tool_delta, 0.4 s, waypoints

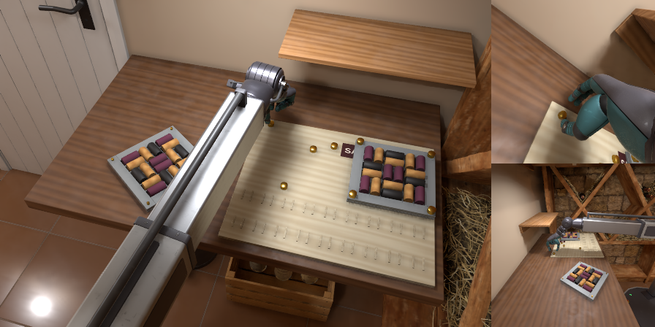R 66 811 886, -1 100 1, 38 0 93, 39, tips 15 21 122, 24 74 123, 6 74 123, -9 31 78, -19 32 70. Base. Camera 1725, 0 75 66, 100 0 0

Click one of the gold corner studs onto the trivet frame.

R500500504500500500499t500502500i500500500m500499500r500500499l500500500 B500500500
